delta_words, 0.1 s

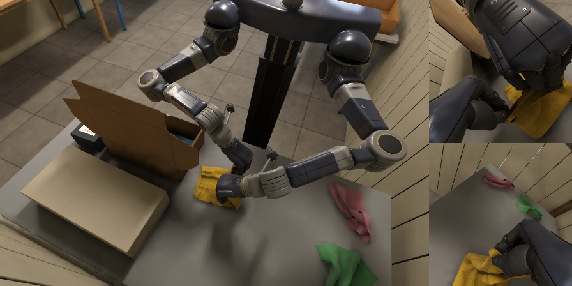R 115 734 437, 0 100 0, 90 0 -43, 0, tips 15 38 125, 22 52 126, 3 48 125, -13 47 122, -27 49 109. L 74 739 330, 0 100 0, 90 0 -43, 0, tips 14 -41 125, 22 -50 126, 4 -52 125, -12 -47 122, -27 -49 109. Base. Camera 1642, 3 81 59, 100 -4 0

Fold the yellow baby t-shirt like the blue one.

R right 13 up 12 near 6 ccw 1t505536481i497476489m502491494l499500500 L right 13 up 13 near 6 tipaway 0t506462479i496521489m500512494r500500500l500500500
